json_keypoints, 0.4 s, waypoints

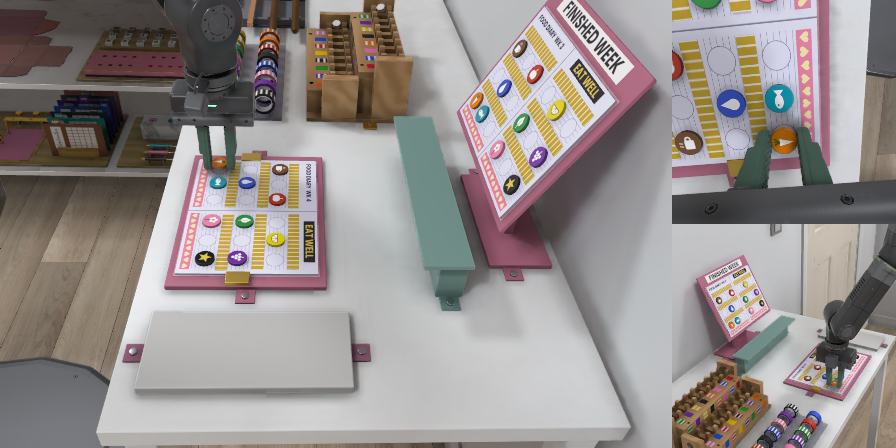R 471 133 30, 0 0 -100, -99 15 0, 23. Camera 482 -629 564, 17 73 -66, 98 -18 5
{"arm": {"points": [470.8, 132.3, 149.5, 492.2, 129.3, 29.5, 449.6, 135.7, 29.5]}}

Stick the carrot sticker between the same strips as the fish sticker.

{"arm": {"points": [470.6, 131.9, 144.7, 498.6, 128.0, 24.8, 443.2, 136.3, 24.7]}}
